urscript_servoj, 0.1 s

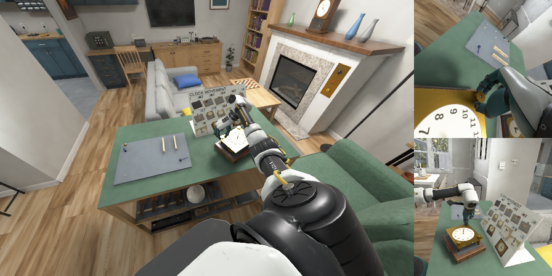R joints 37 40 59 69 -96 -80, 484 -467 100, 0 0 -100, 42 91 0, 20, tips 15 26 124, 24 61 126, 7 61 126, -10 41 66, -21 39 60. Torso joints 444. Base. Head -35 46. Camera 58 -53 698, 57 -40 -72, -58 -81 0
servoj([0.6389, 0.7052, 1.0222, 1.2021, -1.6698, -1.3944])
rq_move(201)
set_thumb([0.015, 0.026, 0.124])
set_index([0.024, 0.061, 0.126])
set_middle([0.007, 0.061, 0.126])
set_ring([-0.010, 0.041, 0.066])
set_little([-0.021, 0.039, 0.060])
set_torso([0.444])
set_base([0.000, 0.000, 0.0000])
set_head([-0.6189, 0.8001])

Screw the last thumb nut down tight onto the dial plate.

servoj([0.5504, 0.7400, 1.1311, 1.2427, -1.5719, -1.2313])
rq_move(243)
set_thumb([0.015, 0.034, 0.123])
set_index([0.023, 0.058, 0.125])
set_middle([0.007, 0.060, 0.124])
set_little([-0.021, 0.039, 0.059])
set_base([0.000, 0.000, 0.0001])
